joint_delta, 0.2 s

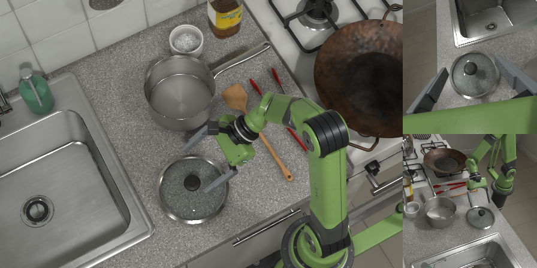R joints 4 15 133 45 68 20, 282 162 115, 2 76 -65, 100 -2 0, 104. Camera -203 391 1572, 35 -17 -92, -47 -88 -1

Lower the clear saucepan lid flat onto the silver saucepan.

R502514507520501472500
